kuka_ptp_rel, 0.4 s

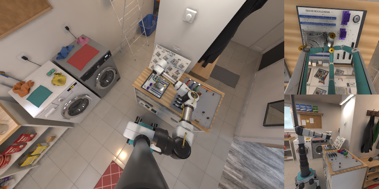R joints 75 11 -81 83 74 -93 20, 612 59 81, 0 1 -100, 64 77 1, 14, tips 0 -13 199, 12 7 199, -11 6 199. Torso joints 424. Base. Camera 39 17 1064, 33 13 -93, 37 -93 0

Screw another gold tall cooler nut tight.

PTP_REL {A1 -2.80, A2 -0.82, A3 4.03, A4 -0.24, A5 -3.40, A6 -3.13, A7 46.91}
GRIP(0.0)
